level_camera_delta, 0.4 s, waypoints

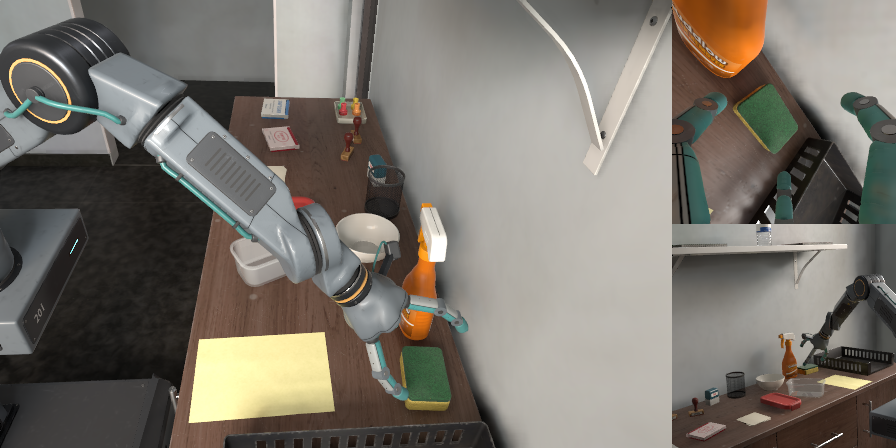R 151 565 446, 66 75 1, 38 -33 -87, 127, tips 0 -72 147, 62 36 147, -62 36 147. Camera 657, 4 61 79, 100 -6 0

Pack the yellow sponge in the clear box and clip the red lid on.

R511510500499501500501t500500500i500500500m500500500
